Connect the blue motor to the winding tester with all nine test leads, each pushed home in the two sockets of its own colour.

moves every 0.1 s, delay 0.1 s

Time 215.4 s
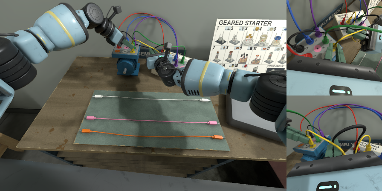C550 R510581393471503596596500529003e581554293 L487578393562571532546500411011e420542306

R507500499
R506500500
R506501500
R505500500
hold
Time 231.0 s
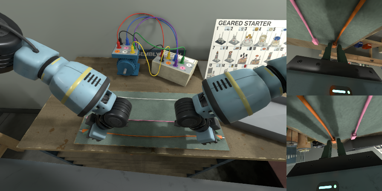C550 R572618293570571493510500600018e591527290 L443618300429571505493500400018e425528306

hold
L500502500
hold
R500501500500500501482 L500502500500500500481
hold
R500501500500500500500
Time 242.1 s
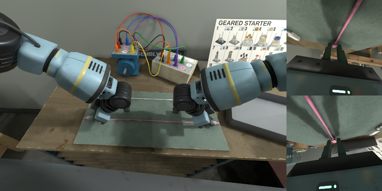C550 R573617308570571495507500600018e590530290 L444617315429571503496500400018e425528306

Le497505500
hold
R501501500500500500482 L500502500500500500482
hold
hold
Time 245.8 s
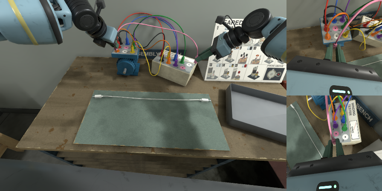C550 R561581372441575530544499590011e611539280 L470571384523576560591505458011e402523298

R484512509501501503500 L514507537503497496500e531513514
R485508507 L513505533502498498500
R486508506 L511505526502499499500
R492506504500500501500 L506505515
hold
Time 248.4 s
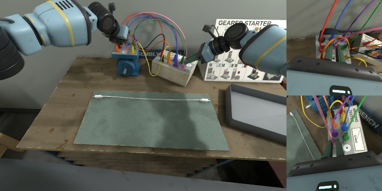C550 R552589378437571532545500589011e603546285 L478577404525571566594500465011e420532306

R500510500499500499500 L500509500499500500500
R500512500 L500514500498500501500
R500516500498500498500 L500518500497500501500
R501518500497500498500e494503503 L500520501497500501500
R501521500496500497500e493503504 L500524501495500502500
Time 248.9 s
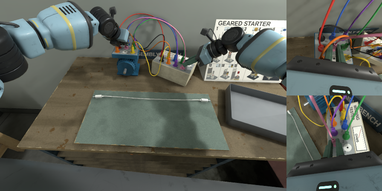C550 R552593379438571532546500589011e602548286 L478580405525571566594500465011e420535307

R501521500496499497500e493504504 L501526501
R501522500 L501524501
hold
L500524501494501502500
hold
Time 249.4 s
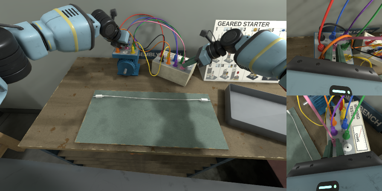C550 R552594380437571532546500589011e601548288 L478582406525571566594500465011e422536308

hold
L501524501494500502500
R501519500 L501521501495500502500
R501513500497500498500 L500514501496500501500
R500507500498500499500 L500508501498500501500e499497500
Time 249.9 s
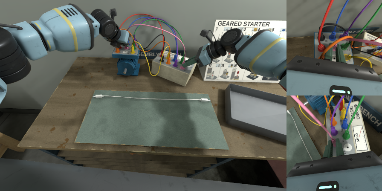C550 R552594380437571532546500589011e601548288 L478581406525571566593500464011e421536308

R500502500499500499500 L500503500499500500500e498493499
R500499500500499499510 L500500500500500500510e498497499
R500499500500499500507 L501500500500500500507e501499500
R501499500500500500500
R500500499 L500500500
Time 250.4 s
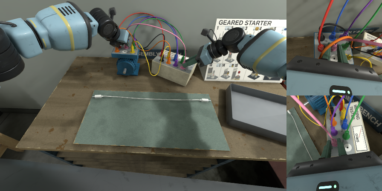C550 R552593378437570532545500589021e603547285 L478581404525571566593500464020e419533306

R502495498 L498495498
R505483498 L497483494
R510478495 L494479484499500501500
R514482492499500499500 L490485472498501502500
R517487491499500497500 L486492464497502504500
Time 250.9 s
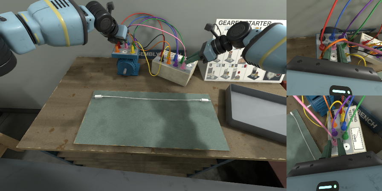C550 R554587377437571532545500589018e606544284 L477574401525571566593500464018e416530304

R519487490498499495500 L484494460496504505500e467484484
R519490488497498492500 L484497461494506508500e475484486
R516496486496498489500 L485503467491508511500
R512501486496497487500 L487508474490509513500
R509507486496497486500e501486499 L488512479489509513500
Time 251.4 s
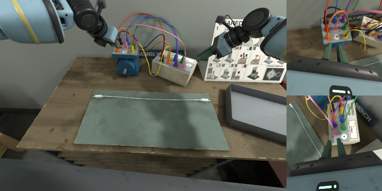C550 R564580371446579528543498590018e611537280 L468571382521579557589508456018e401522298

R506507486496497486500e500485498 L489513482489509513500
R506508485495497486500 L489513483490509513500
R505508485495497486500 L490513483490509513500
R505510485496497485500 L489514483490508514500
R506510486496497485500 L489514484490509514500
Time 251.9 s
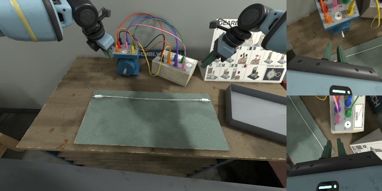C550 R568584363467593519537494593018e611530280 L462578371508592538577519439018e402521298

R506510485495498485500 L490514484490509513500
R505509485495498485500 L489515484490508513500e510498504
R504510485496497486500 L489515485490508513500e510497503
R504510486496497486500 L490514485490509513500
R505511486495497485500e490492504 L490515484490509513500
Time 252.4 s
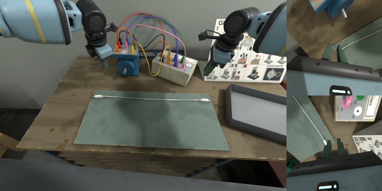C550 R570589355494599510530492595018e609526281 L456585362488597521560524423018e407520300

R504511486495497485500e488493506 L490515485490509513500
R504511486495497485500e488495506 L490515486490509513500
R504512486495497485500 L491516486491509513500
R505512486496497485500 L491516485491509513500
R503512487496497484500 L491516486490509513500
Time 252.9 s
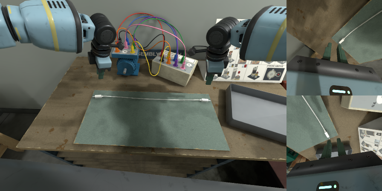C550 R573595347522598502523493597018e603523283 L450593354466594507540521411018e413521302

R503515488495497484500 L492518487490508513500
R502517490495497484500 L493520489490508513500
R502519491495497483500 L494521491490509513500
R501520492495497483500 L496521493491509513500e523512506
R500520494495497484500e475520512 L497521494491508513500
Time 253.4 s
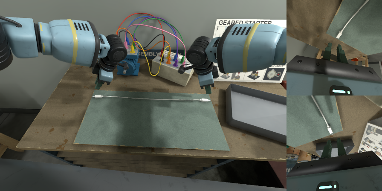C550 R574604340550586496515496599018e593525289 L446603347444583497520510403018e421527305

R500518496496497486500e479522510 L499519495492507511500
R500516497496497488500 L499517496494506508500
R499509499498498492500 L500510499497504505500
hold
hold
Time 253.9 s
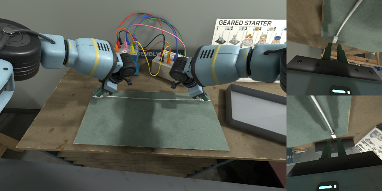C550 R574613338570571493510500600018e582534293 L445612345430571495507500400018e431534308

hold
hold
R500505501 L499505501
R499509503 L498510502
R499511502 L499511501
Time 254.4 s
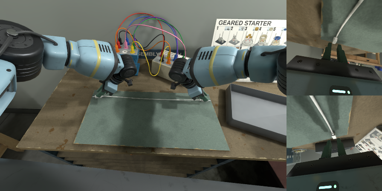C550 R574614338570571493510500600018e581535294 L445613345430571495507500400018e432535308

R500510501 L500510500
R500508500 L500508500
R500505500 L500505500
L500503500
R500501500
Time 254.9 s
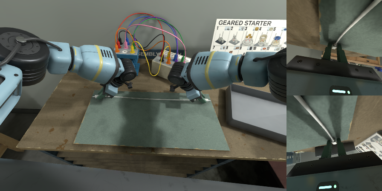C550 R574618339570571493510500600018e580539294 L445618346429571495507500400018e432538308

hold
R500501500500499500482 L500502500499500500482
hold
R500501500500500500500
hold
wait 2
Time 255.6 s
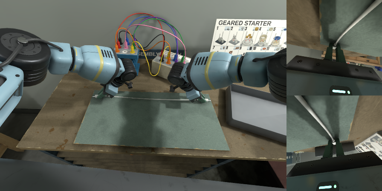C550 R574618339570571494509500600011e580539294 L445618346429570495507500400011e433539308

R498493502501501504500 L503494501502499495500
R495484503503503509500 L506485502503498491500
R493476505505504513500 L509476504505496488500e484478497
R491474506506505515500 L511474505506495486500e482476495
R490474508507506516500 L513473507506495484500
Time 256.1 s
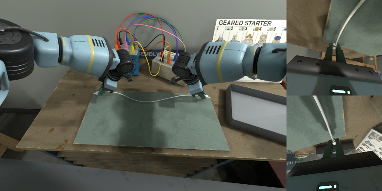C550 R572611341559581495514496599011e585534293 L448611347440580497511505401011e428533307

R488476509507505517500 L515475509506495484500
R487478511506505517500 L517478511506494484500
R485480513506505516500e511491494 L520480511506494484500
R484483514506505516500e508494496 L522482513506495483500
R483484516507505516500e508496496 L523484514506495483500
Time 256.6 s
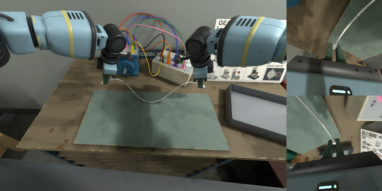C550 R564598347531595501526490596011e594527288 L458598352467594502524511403011e419525305

R484485517507505516500 L522485516507495484500
R485486517506505515500 L522485516507495484500
R486486517506505515500 L521484517506494483500
R487487517506505515500 L519485517506494483500
R491488518507505515500 L515485518507495484500e491499497
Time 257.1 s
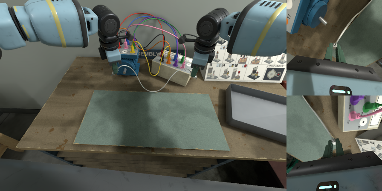C550 R556589356503599512539488592011e598526287 L469589361498599512537512408011e415525303

R497489518507505516500 L509484518507495484500
R505490518507505517500 L503483518506495484500
R511492518507505516500 L497485519506495484500
R515492517507505516500 L491484520507495484500
R518493517507505516500 L487484519506495484500
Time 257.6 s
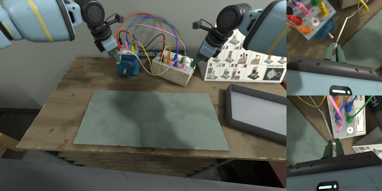C550 R557584366475594525550490586011e605530283 L472580371525593525549510414011e407526301

R520494517507505516500e516512491 L486485518506495484500
R520495517506505517500e514513490 L486485519506495484500
R518497518506505517500 L490486522506495484500
R514500519506504515500 L496489524506495485500
R500507519505503511500 L510497526505496488500e508509505
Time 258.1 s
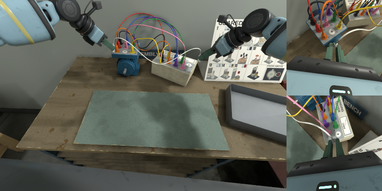C550 R568581376451578539560498580011e613538279 L465572383549578539559503420011e397532297

R487515518504503507500 L523504526504497492500
R482515516502502504500 L528508523502498496500
R485510512 L524506519501499498500
R490505506 L513503510
R497502502501500500500 L504500503
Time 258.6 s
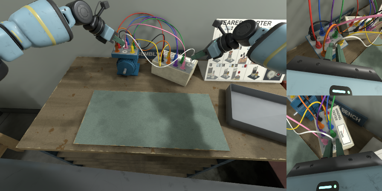C550 R562586384445571544563501578011e607546283 L476574394555571544562499422011e408537302

hold
R500500499
hold
hold
hold
R500500500
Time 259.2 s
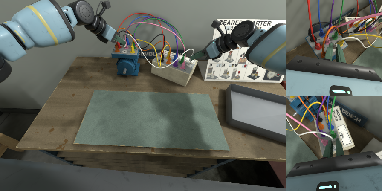C550 R562587384445570545563500578011e606546283 L477574395555571544563500422011e409537303

R501503501 L500504500
R501506501 L500507500
R500506501 L500508500
R500505501 L500506500
R500505500 L500505500
R500507500499501500500 L500506500
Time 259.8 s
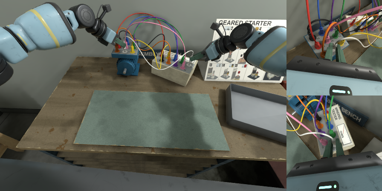C550 R562589384445570545563500578011e606547284 L477577395555571544563500422011e409538303

R500509500 L500509500499500501500
R500513500498500499500 L500513500
R500516500498499498500 L500516500498500502500
R500518500497500498500 L500518500497500502500
R501522500496500498500 L500522500496500503500
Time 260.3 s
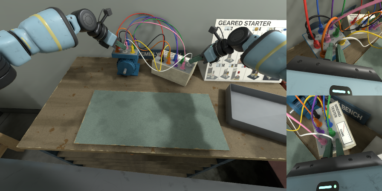C550 R562592385445571544563501578011e604549285 L477580395555571544563500422011e410540304

R501522500496500497500 L500522500496500503500
Re494502504
hold
R501523500495499497500 L500522501
hold
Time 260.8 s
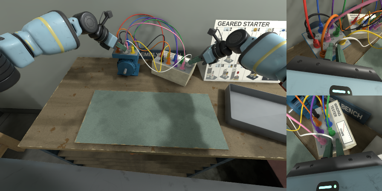C550 R562594386445571545564500577011e603550287 L477582396555571545563500423011e411542305

hold
R501516500496500497500 L500516500496501503500
R500510500498500498500 L500510500497501502500
R501505500499500499500 L500505500498500502500e499495500
R501500500500499500510 L500500500499500501510e498494499
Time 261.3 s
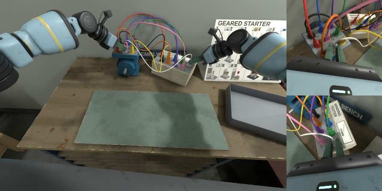C550 R562593385445570545564500577011e605550285 L477581395555570544563500422011e410542304

R500499500500500500507 L500499500500500500507e499496500
hold
hold
R501500499 L499500499
R504489498 L496489497
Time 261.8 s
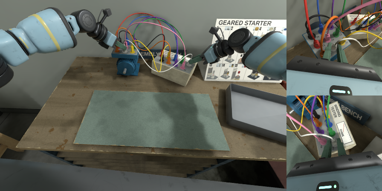C550 R562592384445570545564500577018e606549283 L477580395555570545563500422018e409540303

R507477495 L491478493
R513476488 L481480484
R519481482500500500540e523487486 L472488475499500500540
R522483476499500500540 L467490469499500500540
R522481471500500500540 L466489463500501500540
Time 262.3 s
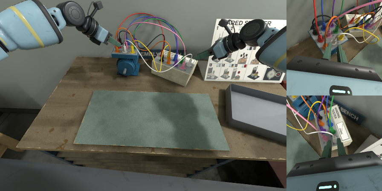C550 R568583379445570545564500577018e613544279 L469572388555571545563500422019e398535298

R520484464500499500527 L469489459e457493467
R517484460 L474487458
R514488464 L480489463
R510492472499500500500 L485492472
R505497485 L492496486
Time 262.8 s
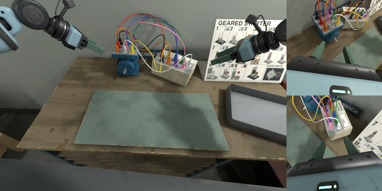C550 R578574361445570545563500577060e630540262 L453566367555570545563500422059e376533282

L498500496
hold
R500501501
hold
hold
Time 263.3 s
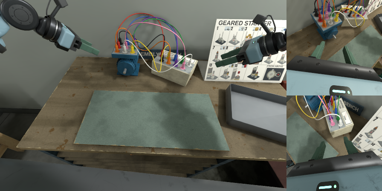C550 R579573357445571545563500577060e632540258 L451565363555571544563500422059e374533278

hold
hold
hold
hold
hold
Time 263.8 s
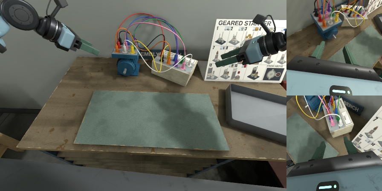C550 R579573357445571545563500577060e632540259 L451565363555571544563500422059e374533279

hold
hold
hold
hold
hold
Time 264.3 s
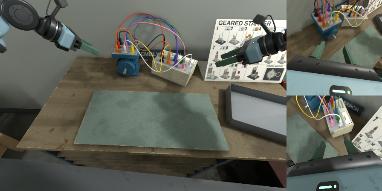C550 R579573357445571545563500577060e632540259 L451565363555571544563500422059e374533279

done
